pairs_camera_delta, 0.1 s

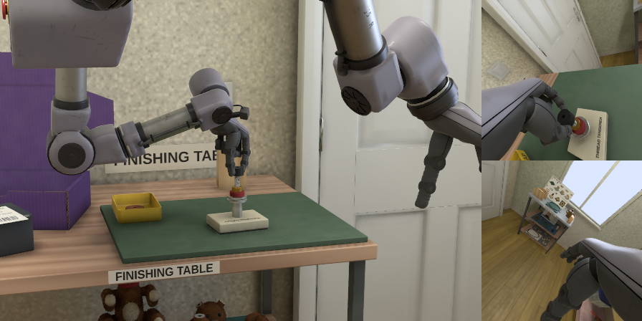R 298 49 1027, 0 98 20, 96 -5 27, 96, tips 15 -12 123, 26 105 124, 5 106 125, -16 106 122, -40 102 103. L -11 18 1756, 0 97 22, -42 20 -88, 13, tips 14 -27 124, 22 -65 125, 5 -44 70, -11 -40 62, -27 -37 57. Base. Camera 524, 0 -98 -20

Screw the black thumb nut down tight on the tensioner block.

R: position x=+0 y=+0 z=+0 rotation rx=+0.0 ry=+0.0 rz=+0.0 | L: position x=+2 y=-1 z=+1 rotation rx=-0.1 ry=+27.1 rz=+5.0 grip=-13 thumb thumb_x=+2 thumb_y=-11 thumb_z=-3 index index_x=-1 index_y=+10 index_z=-3 middle middle_x=+0 middle_y=+0 middle_z=-2 ring ring_x=+0 ring_y=+0 ring_z=-3 little little_x=+0 little_y=+0 little_z=-2
